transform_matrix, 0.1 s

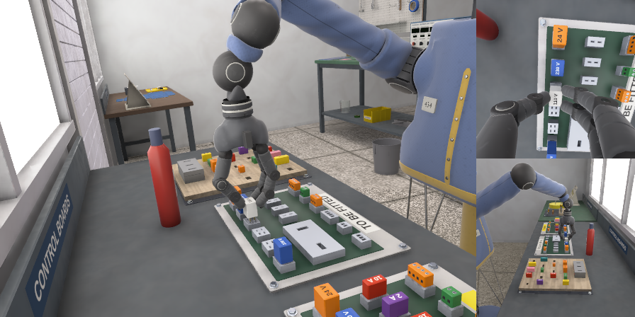R 763 140 1016, -2 0 -100, -100 -6 2, 17, tips 0 -20 176, 15 19 178, -15 19 178. Base. Camera 932 838 1330, -21 -93 -30, -96 25 -11
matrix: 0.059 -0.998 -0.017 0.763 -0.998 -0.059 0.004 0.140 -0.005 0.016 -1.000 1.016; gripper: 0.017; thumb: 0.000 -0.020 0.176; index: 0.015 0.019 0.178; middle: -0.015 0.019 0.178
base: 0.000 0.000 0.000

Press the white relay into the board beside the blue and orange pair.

matrix: 0.060 -0.998 -0.017 0.762 -0.998 -0.060 0.004 0.140 -0.005 0.017 -1.000 1.012; gripper: 0.002; thumb: 0.000 0.006 0.164; index: 0.015 -0.003 0.169; middle: -0.015 -0.002 0.169
